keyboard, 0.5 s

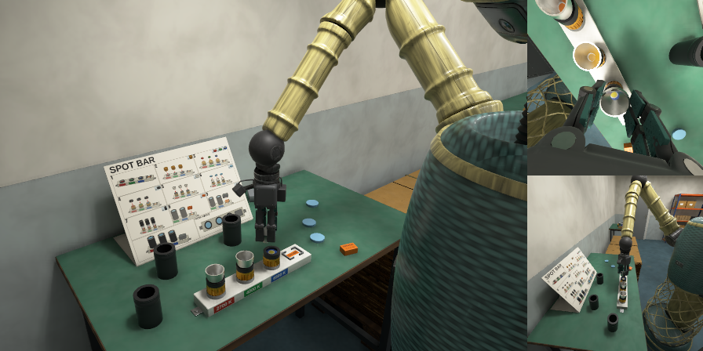R 5 555 883, 0 100 0, 11 0 99, 43. Base. Camera 1496, 0 41 91, 100 0 0

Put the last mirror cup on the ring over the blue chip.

> d5 f4 w1 x5
